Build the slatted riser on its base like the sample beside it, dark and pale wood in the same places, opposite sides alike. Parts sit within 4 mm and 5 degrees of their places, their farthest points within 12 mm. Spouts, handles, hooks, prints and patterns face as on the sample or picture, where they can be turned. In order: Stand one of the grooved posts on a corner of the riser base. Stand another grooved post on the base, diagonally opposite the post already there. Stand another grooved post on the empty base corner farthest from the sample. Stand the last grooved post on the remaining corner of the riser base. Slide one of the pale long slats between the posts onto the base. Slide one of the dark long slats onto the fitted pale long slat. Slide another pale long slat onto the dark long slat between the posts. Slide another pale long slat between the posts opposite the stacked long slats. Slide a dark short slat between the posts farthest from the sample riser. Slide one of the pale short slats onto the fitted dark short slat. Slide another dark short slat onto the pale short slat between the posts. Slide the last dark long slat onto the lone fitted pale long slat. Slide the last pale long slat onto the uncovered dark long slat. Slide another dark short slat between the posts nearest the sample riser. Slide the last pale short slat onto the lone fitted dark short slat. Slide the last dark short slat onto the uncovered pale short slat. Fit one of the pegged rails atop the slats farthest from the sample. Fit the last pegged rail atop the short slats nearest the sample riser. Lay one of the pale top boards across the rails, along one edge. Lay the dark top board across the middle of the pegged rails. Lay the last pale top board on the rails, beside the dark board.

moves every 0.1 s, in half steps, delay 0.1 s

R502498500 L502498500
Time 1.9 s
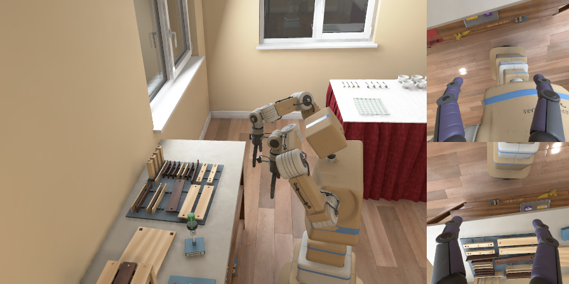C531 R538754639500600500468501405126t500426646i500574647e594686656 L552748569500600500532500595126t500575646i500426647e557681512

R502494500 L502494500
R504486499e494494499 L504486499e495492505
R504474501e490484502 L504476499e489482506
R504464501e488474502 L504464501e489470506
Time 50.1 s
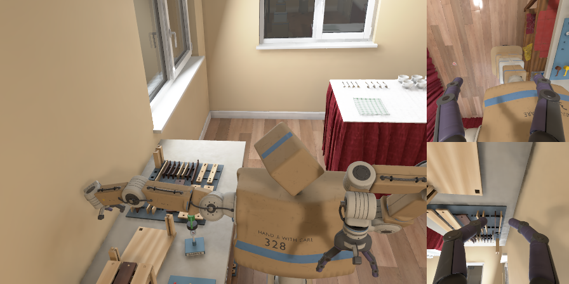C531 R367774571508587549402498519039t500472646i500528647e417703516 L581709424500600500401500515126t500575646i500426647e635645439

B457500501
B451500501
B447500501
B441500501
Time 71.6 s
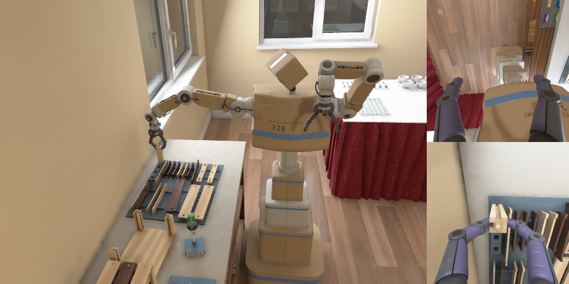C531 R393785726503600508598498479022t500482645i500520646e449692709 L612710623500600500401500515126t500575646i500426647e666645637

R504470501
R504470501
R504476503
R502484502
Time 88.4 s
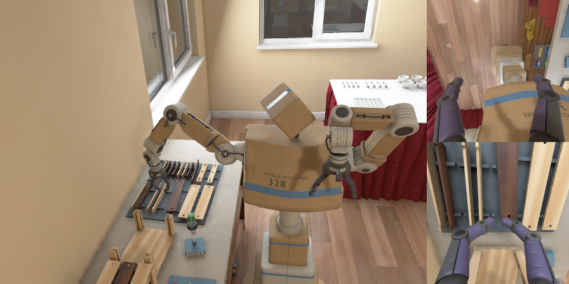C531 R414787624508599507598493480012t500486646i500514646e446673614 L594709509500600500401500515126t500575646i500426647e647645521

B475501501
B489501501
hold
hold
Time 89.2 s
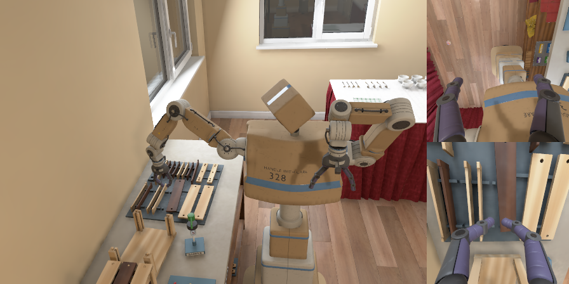C531 R415787630508599507598493480012t500486646i500514646e447673620 L595709515500600500401500515126t500575646i500426647e649645528

hold
R489502506
R473508513
R460522517
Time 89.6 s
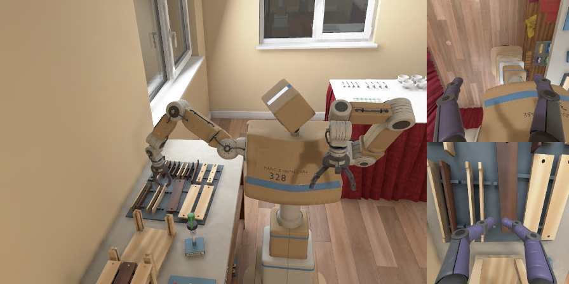C531 R412788631508599507598493480012t500486646i500514646e446675620 L595710514500600500401500515126t500575646i500426647e649645528

R456534518500500500500
R464540515
R480536510
R493526505
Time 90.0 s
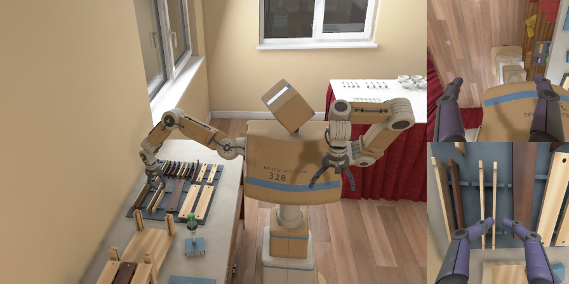C531 R404796634509599507598492480012t500486646i500514646e440685618 L595710514500600500401500515126t500575646i500426647e649645528

R502516502
R502510502
R502506500
R502500500500502500500
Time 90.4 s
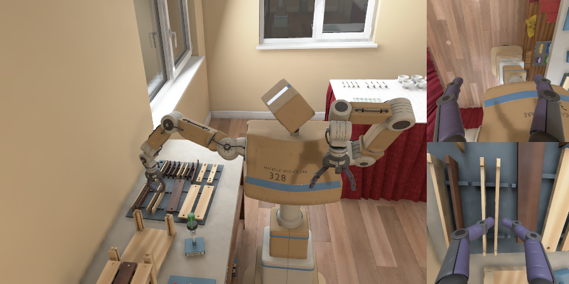C531 R404800634509599507598493480012t500486646i500514646e439688618 L595710514500600500401500515126t500575646i500426647e649645528

hold
R502496500500500500500
hold
R504500501
R504514501
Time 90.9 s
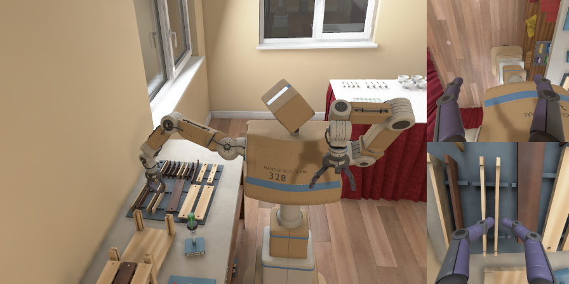C531 R404800634509599507598493479012t500486646i500514646e439688618 L595710514500600500401500515126t500575646i500426647e649645528

R506528499
R504532499
R502526500
R502518500
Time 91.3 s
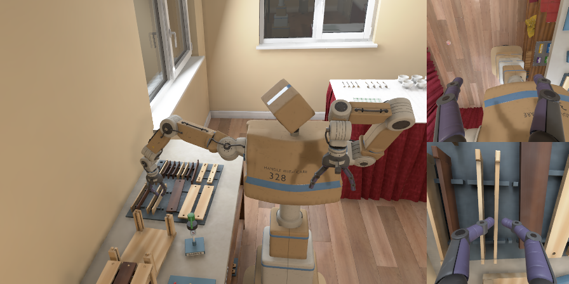C531 R404806634509599507598492479012t500486646i500514646e437693617 L595710514500600500401500515126t500575646i500426647e649645528

R504508501
R504502501
hold
hold
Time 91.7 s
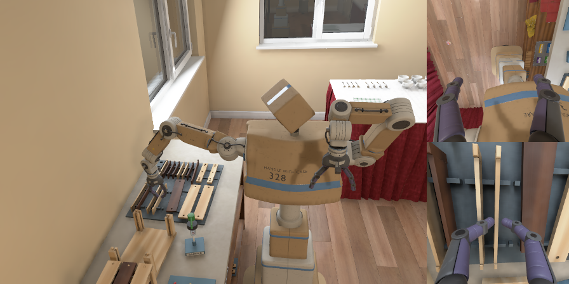C531 R405808633509599507598493480012t500486646i500514646e437694617 L595710514500600500401500515126t500575646i500426647e649645528

hold
R500496502498500500500t500504500i500496500
R497496504
R498496502t500504500i500496500
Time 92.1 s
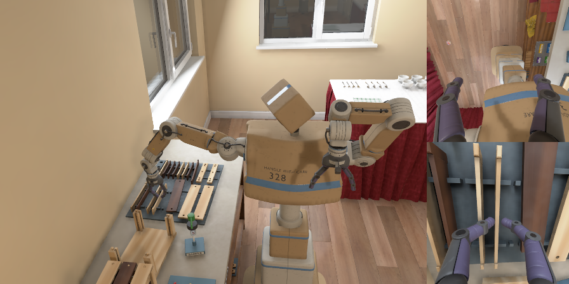C531 R404808634509599507598492480007t500488646i500512646e437695617 L595710514500600500401500515126t500575646i500426647e649645528

Rt500504500i500495500
R502488500t500500501i500499500
R502478500t500510496i500485493
R502470502t500520489i500470482
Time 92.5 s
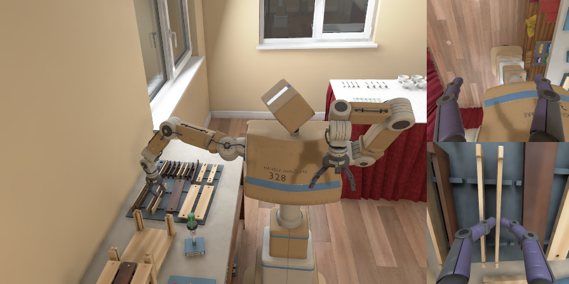C531 R404806633509599507598492480004t500490646i500510646e437693617 L595710514500600500401500515126t500575646i500426647e649645528

R504466503t500527482i500462472
R504466501i500463474
R502472500t500526484i500462474
R502482500
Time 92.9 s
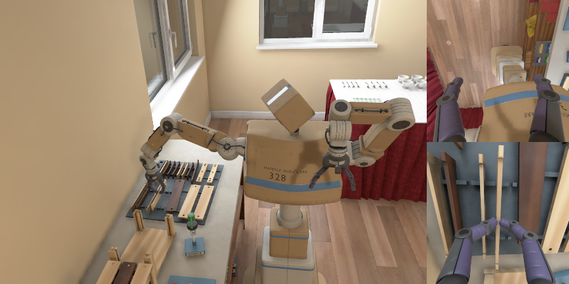C531 R404800634509599507598492480000t500492645i500509645e439688618 L595710514500600500401500515126t500575646i500426647e649645528

hold
hold
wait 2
R503476496
R504452491
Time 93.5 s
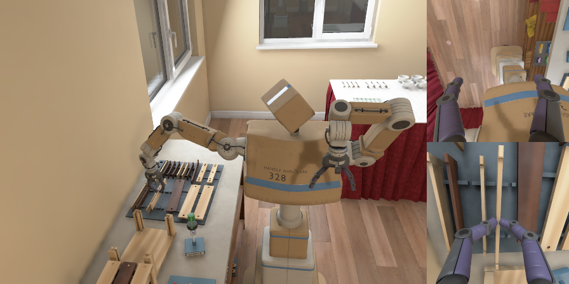C531 R404799633509599506598492480000t500492645i500509645e439687618 L595710514500600500401500515126t500575646i500426647e649645528

R509434467
R512428439500502500500
R516430409
R520438390500502500500
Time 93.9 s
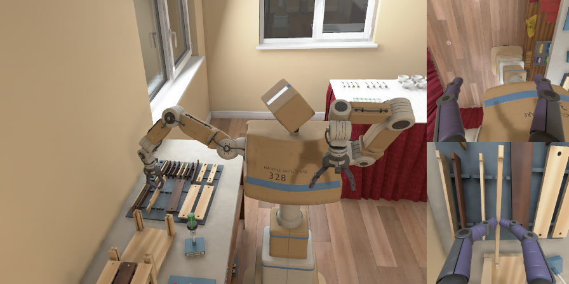C531 R405786624509599507597493479000t500492645i500509645e443674614 L595710515500600500401500515126t500575646i500426647e649645528

R522448380
R522454376e503476472
R523460372498502500500
R523464372
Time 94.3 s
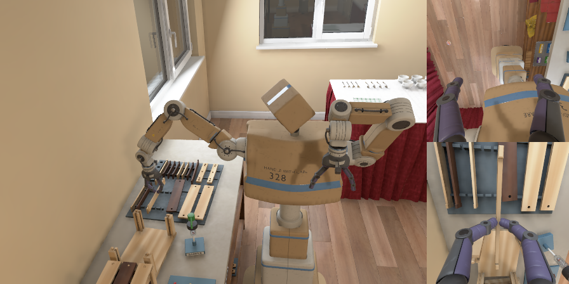C531 R409775598508599507597494478000t500492645i500509645e445667608 L595710514500600500401500515126t500575646i500426647e649645528

R525470370498502498500
R524474368498502500500
R524478368498502500500
R523482370498502500500
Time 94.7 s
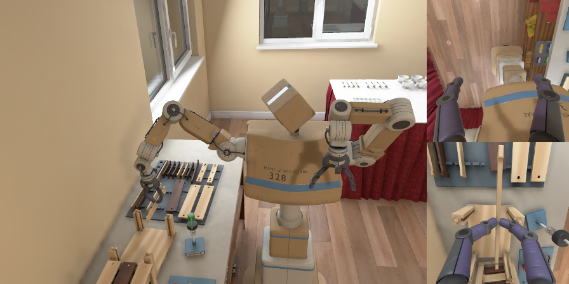C531 R414770573508599508597494476000t500492645i500509645e443667600 L595710514500600500401500515126t500575646i500426647e649645528

R523488374498502500500
R522494388498502500500
R518506410
R514514438
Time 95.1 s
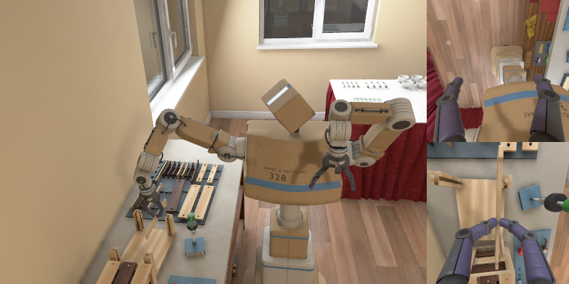C531 R418768545508599508596494474000t500492645i500509645e439671580 L595710514500600500401500515126t500575646i500426647e649645528

R508518469
R504518491
R502514500
R502510502
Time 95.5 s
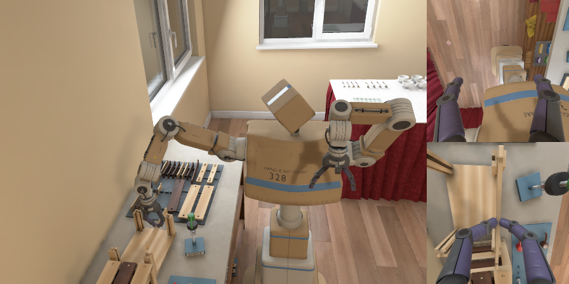C531 R419773539509599507596493475000t500492645i500509645e438674576 L595709514500600500401500515126t500575646i500426647e649645528

R502506502
R504502503
R504500503
hold
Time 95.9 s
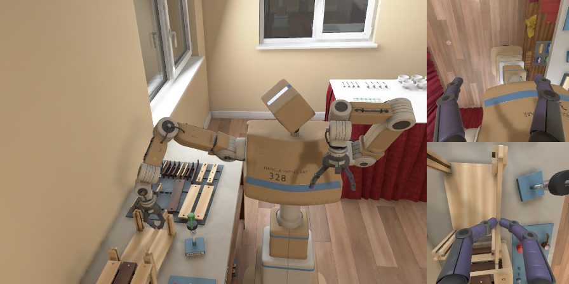C531 R419774539509599507596494475000t500492645i500509645e437675576 L595710514500600500401500515126t500575646i500426647e649645528

R502498502
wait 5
R504496503
hold
hold
hold
R504500503
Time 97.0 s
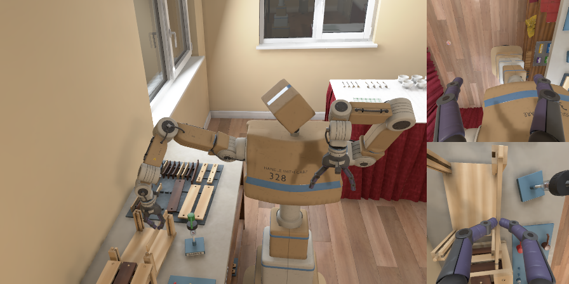C531 R419775539509599507597493475000t500492645i500509645e437675576 L595710514500600500401500515126t500575646i500426647e649645528

R506506501
R506508501500500502500
R504508501
R504508503
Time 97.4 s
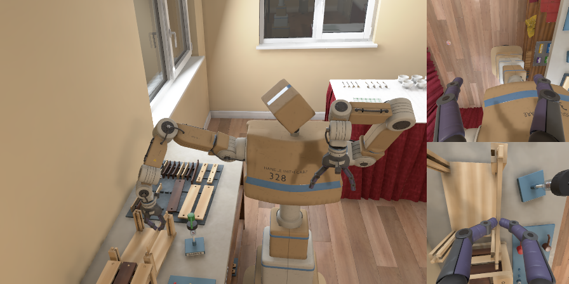C531 R420777539508599507597494475000t500492645i500509645e437676576 L595710514500600500401500515126t500575646i500426647e649645528

R502508502
R502508502
R502506502
R504504503
